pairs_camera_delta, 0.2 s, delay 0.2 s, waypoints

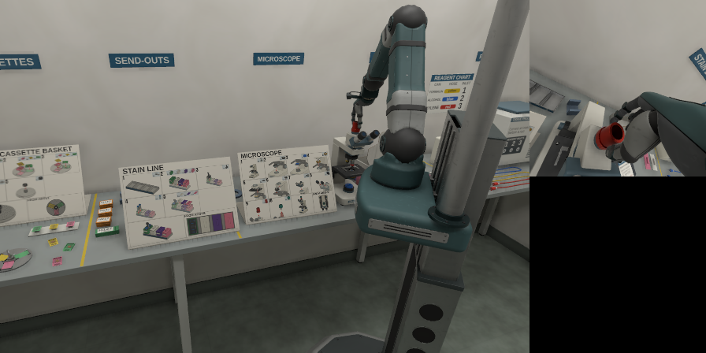R 404 -233 1506, -2 90 44, 6 -44 89, 21, tips 7 21 124, 24 69 126, 7 45 70. Base. Camera 796, 3 -90 -43

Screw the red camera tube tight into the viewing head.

position x=+0 y=-1 z=+0 rotation rx=+0.0 ry=+0.1 rz=+0.0 grip=-21 thumb thumb_x=+0 thumb_y=+20 thumb_z=-1 index index_x=+2 index_y=-20 index_z=-4 middle middle_x=+0 middle_y=+0 middle_z=+0 | base forward=+0 left=+0 turn_left=+0.0
